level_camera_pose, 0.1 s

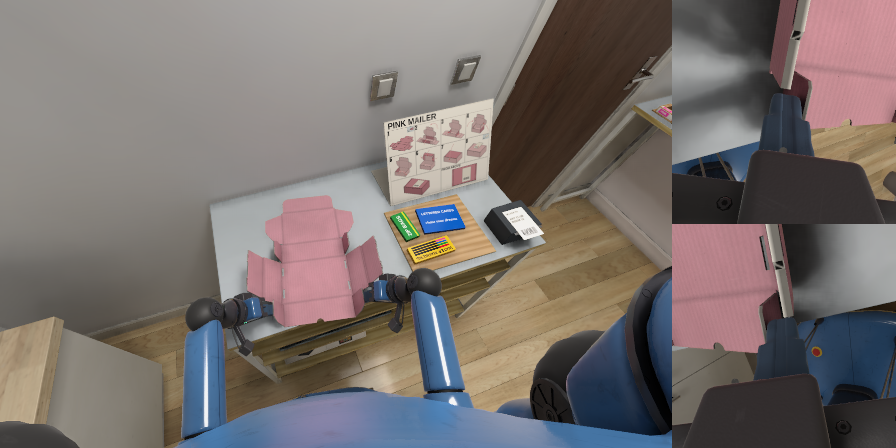R 90 832 314, -50 84 19, 87 49 12, 0. L -186 831 275, 43 84 33, 86 -49 13, 0. Base. Head -8 56. Camera 887, 0 83 56, 100 0 0
R522708329450584519587549512000 L453708319543584533586451513000 B500500500 E500500

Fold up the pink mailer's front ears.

R517708328 L458708319543584533586451513000
